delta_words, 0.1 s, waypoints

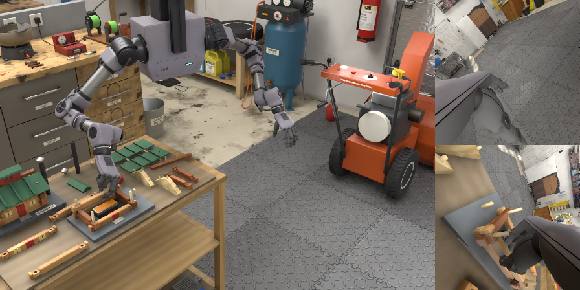R -424 941 1313, -36 87 -33, 76 7 -65, 13, tips 15 33 124, 22 61 125, 5 60 125, -12 43 56, -28 41 51. L 311 1046 1901, 0 100 0, -51 0 86, 96, tips 15 12 123, 26 -105 124, 5 -106 125, -16 -106 122, -40 -102 103. Base. Camera 1755, 0 49 87, 100 1 0

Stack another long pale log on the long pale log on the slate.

R down 3 away 1 tipright 1 close 12t500501500i500499499m500500500r500500500l500499500 L right 0 B499500500
